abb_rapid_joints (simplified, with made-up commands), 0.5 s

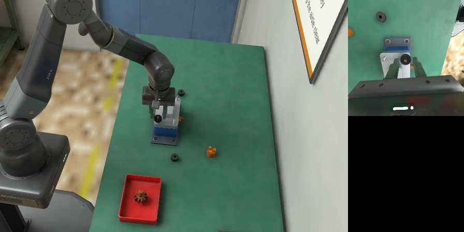R joints -38 38 93 0 49 120, 471 234 113, 0 0 -100, -99 -13 0, 34. Torso joints 513. Base. Camera 591 -696 1175, -4 66 -75, 99 14 6
MoveAbsJ [-37.6,38.3,92.7,0.0,48.7,120.4], v10, fine, tool0;
g_MoveTo 34.2;
Set_torso [512.6];
Set_base [0.0,0.0,0.0];

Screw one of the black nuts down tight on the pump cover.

MoveAbsJ [-37.6,38.3,92.6,-0.2,48.7,57.4], v10, fine, tool0;
